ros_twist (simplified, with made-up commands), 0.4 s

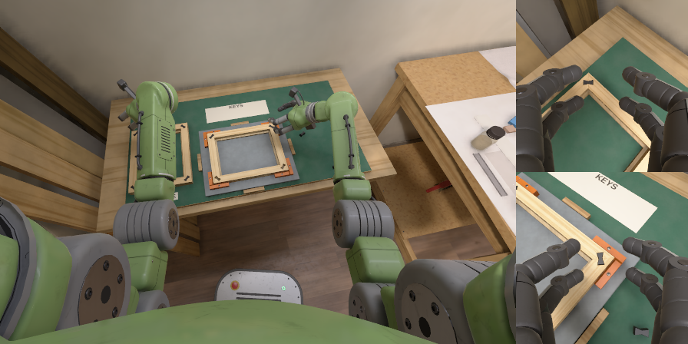R 650 -39 99, 41 61 -68, 83 -56 0, 42, tips 18 -29 147, 18 29 147, -18 34 148, -18 -29 146. L 606 428 144, 38 63 -68, 85 -53 -1, 40, tips 18 28 147, 18 -28 147, -18 -28 147, -18 28 147. Base. Head 3 62. Camera 100 5 738, 47 2 -88, 5 -100 0

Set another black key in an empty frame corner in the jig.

right_twist: {linear: {x: 0.011, y: -0.174, z: -0.037}, angular: {x: -0.03, y: 0.03, z: -0.34}}
right_gripper: {position: 0.041}
right_thumb: {thumb_x: 0.000, thumb_y: 0.000, thumb_z: 0.000}
right_index: {index_x: 0.000, index_y: 0.000, index_z: 0.000}
right_middle: {middle_x: 0.000, middle_y: -0.003, middle_z: 0.000}
right_ring: {ring_x: 0.000, ring_y: 0.000, ring_z: 0.000}
left_twist: {linear: {x: -0.002, y: -0.002, z: 0.002}, angular: {x: 0.00, y: 0.00, z: 0.00}}
left_gripper: {position: 0.039}
left_thumb: {thumb_x: 0.000, thumb_y: 0.000, thumb_z: 0.000}
left_index: {index_x: 0.000, index_y: 0.000, index_z: 0.000}
left_middle: {middle_x: 0.000, middle_y: 0.000, middle_z: 0.000}
left_ring: {ring_x: 0.000, ring_y: 0.000, ring_z: 0.000}
cmd_vel: {linear: {x: 0.000, y: 0.000}, angular: {z: 0.000}}
head: {pan: 0.00, tilt: 0.00}
